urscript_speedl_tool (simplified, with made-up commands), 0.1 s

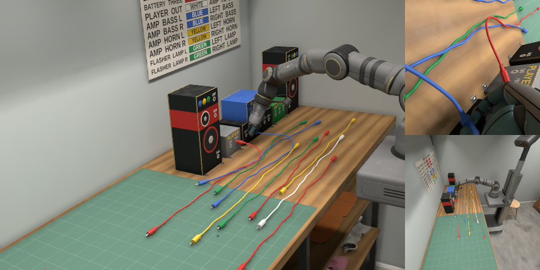R 137 633 1654, -15 88 45, -57 29 -77, 2, tips 17 29 90, 15 49 93, 6 38 53. Base. Camera 664, -3 35 93, 100 7 0

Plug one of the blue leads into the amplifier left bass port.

speedl(in_tool([0.001, 0.000, -0.025, 0.00, 0.00, 0.00]), a=5)
rq_move(241)
set_thumb([0.000, -0.010, 0.001])
set_index([0.000, 0.009, 0.001])
set_middle([0.000, 0.000, 0.000])
set_base([0.000, 0.000, 0.00])
